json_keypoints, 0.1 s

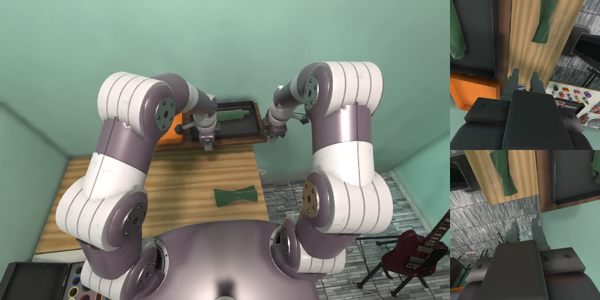R 463 -228 1231, 11 1 -99, 99 0 11, 29. L 458 13 1230, 11 1 -99, -99 0 -11, 28. Base. Head -6 56. Camera 14 -8 1844, 55 -5 -83, -10 -100 0
{"right": {"points": [449.5, -229.4, 1350.0, 438.6, -228.4, 1228.0, 487.3, -228.4, 1233.5]}, "left": {"points": [445.4, 11.7, 1349.1, 434.4, 13.1, 1227.3, 481.7, 13.1, 1232.2]}, "base": [0.0, 0.0, 0.000], "head": [-0.099, 0.980]}

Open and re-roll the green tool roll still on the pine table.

{"right": {"points": [425.8, -235.1, 1344.3, 405.7, -235.1, 1223.7, 452.3, -235.1, 1225.0]}, "left": {"points": [421.9, 4.8, 1343.5, 400.0, 6.2, 1223.2, 447.6, 6.3, 1223.9]}, "head": [-0.097, 0.979]}
